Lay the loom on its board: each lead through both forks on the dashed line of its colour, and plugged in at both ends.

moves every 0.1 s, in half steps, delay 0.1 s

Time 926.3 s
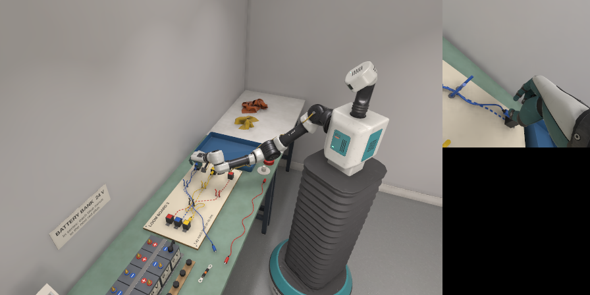C536 R461771583477593529413467537010t515529624i515565625m507544574r490540566l479539559e573737576

R535490424469478489500
R533492427469478489500
R533492427467478490500
R533496427468478492500
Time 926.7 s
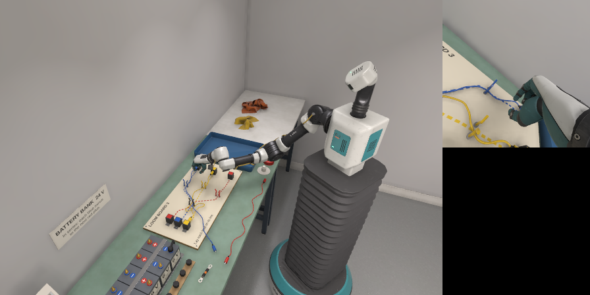C536 R467771570480598509407478530010t515529624i515565625m507544574r490540566l479539559e578740580

R533494427470478491500
R535496424470478491500
R533494425467478490500
R533496425467476490500
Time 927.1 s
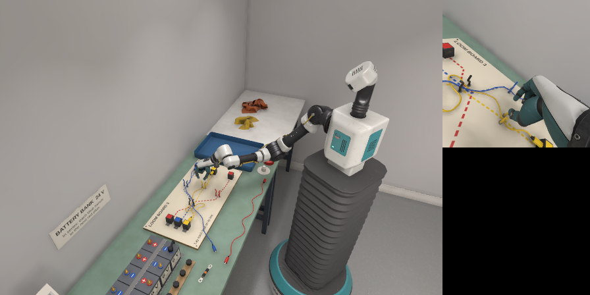C536 R473771554486598486403488519010t515529624i515565625m507544574r490540566l479539559e580741581

R532496427470476491500
R532496427470478491500
R530498433473480492500
R524498446477484493500
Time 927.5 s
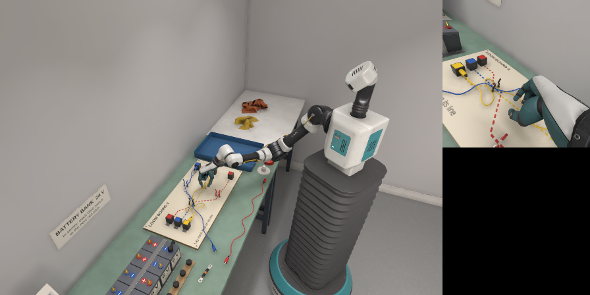C536 R479770539495594465400497506010t515529624i515565625m507544574r490540566l479539559e581742581

R516498467485490496500
R509496485
hold
hold
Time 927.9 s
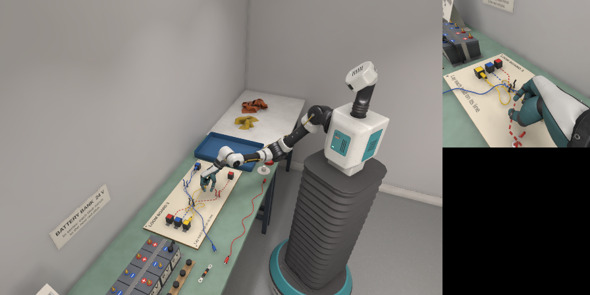C536 R482771533500590457400500500010t515529624i515565625m507544574r490540566l479539559e582742581

hold
hold
hold
R500498500
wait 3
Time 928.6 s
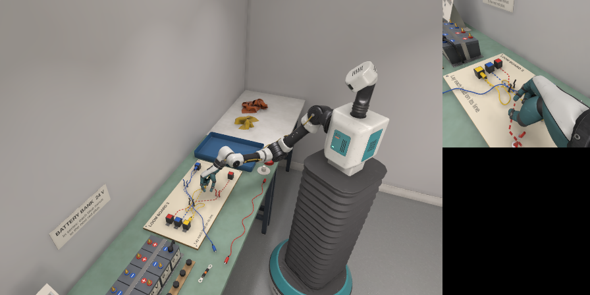C536 R482771533500590457400500500010t515529624i515565625m507544574r490540566l479539559e582742581

B500500501
B501500509
B503501524
R501498497 B506502541
B507502555
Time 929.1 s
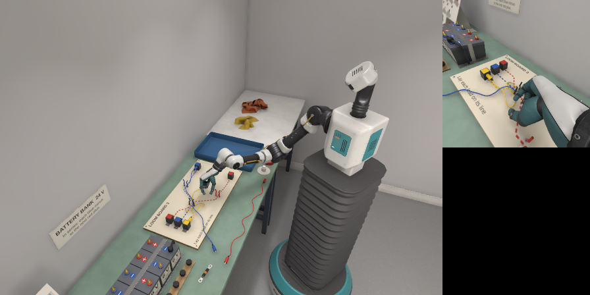C536 R482770522503590457400500493010t515529624i515565625m507544574r490540566l479539559e578742575

B508503565
B509503568
B509503567
B507502559
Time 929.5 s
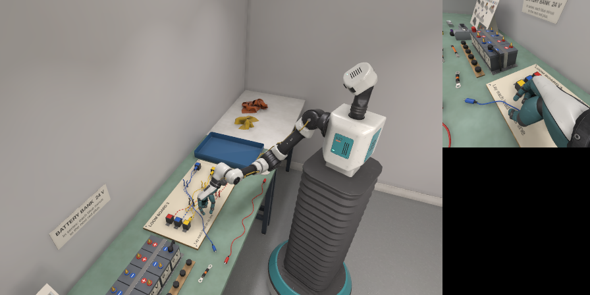C536 R485771480512590459404500472010t515529624i515565625m507544574r490540566l479539559e568742556

B506502550
B504501535
B502501516
hold
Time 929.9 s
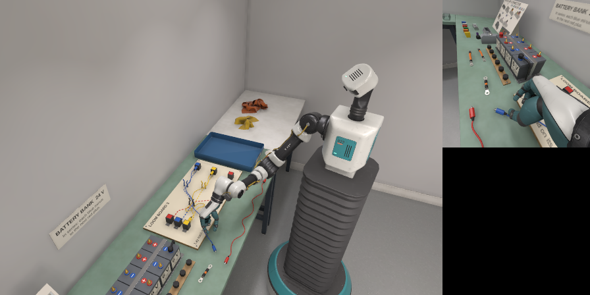C536 R489771465516590460407500464010t515529624i515565625m507544574r490540566l479539559e565742546

hold
hold
hold
hold
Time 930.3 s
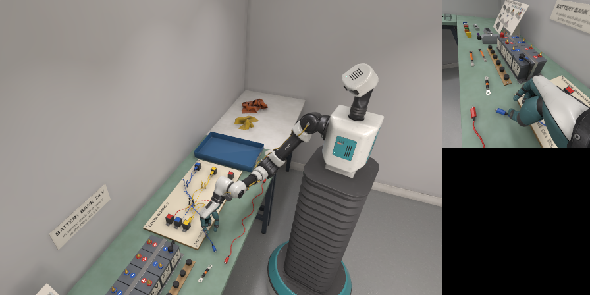C536 R489771465516590460407500464010t515529624i515565625m507544574r490540566l479539559e565742546

R506518490
R509542482
R515568473500498500500
R515578469
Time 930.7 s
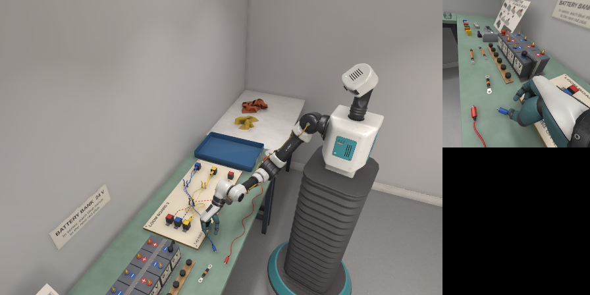C536 R490778462516590460407500464010t515529624i515565625m507544574r490540566l479539559e568744542

R513572475
R509560484
R506542494
R504528498
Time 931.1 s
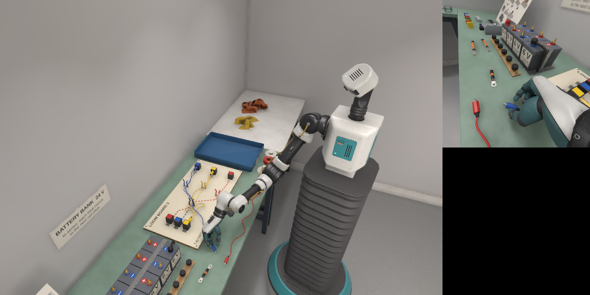C536 R492792458516590460407500463010t515529624i515565625m507544574r490540566l479539559e571745536

R502512500
hold
hold
Rt500504500i500496500
hold
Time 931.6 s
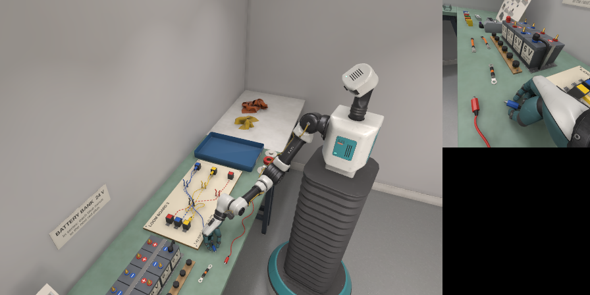C536 R492793459516590460407500463009t515530624i515564625m507544574r490540566l479539559e571745536

R502498502i500496500
Rt500504500i501496500
Ri500496500
Rt499500500i500499500
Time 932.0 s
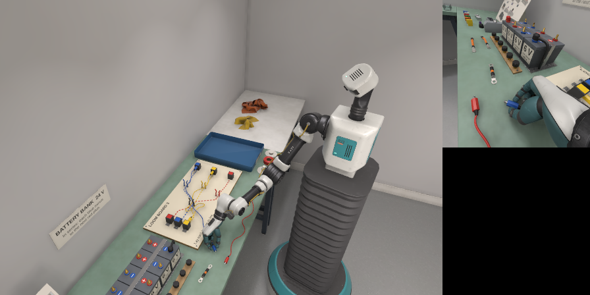C536 R492793459516590460407500463004t516533625i516560626m507544574r490540566l479539559e571745536

Rt500506498i501494498m500500499r500500499l500500499
Rt500513495i502488495m500500497r500500497l501500497
Rt501517494i503485494
Rt500511497i501491497m500500497r500500497l501501497
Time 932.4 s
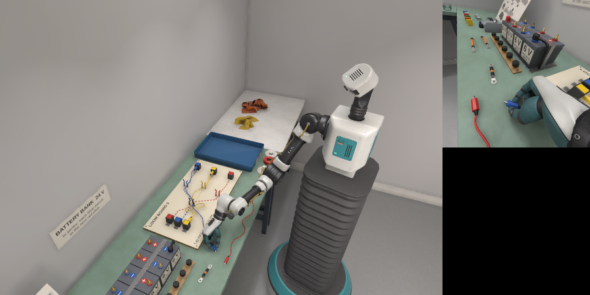C536 R492793459516590460407500463002t516534624i516558625m507544572r490540564l479539557e571745536

Rt500506498i501495498m500500497r500500497l501501497
Rm500500497r500500497
Rm500500497r500500497l500500498
Rm500500497r500500497l500500498
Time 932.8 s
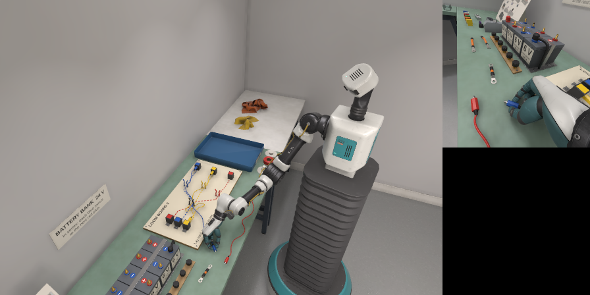C536 R492793459516590460407500463003t516534624i516559625m507544569r490540561l479540554e571745536

R502494500t500506499m500500497r500501498
R502480500m500500497l500501499
R502464500
R502450498m500501498r499501499
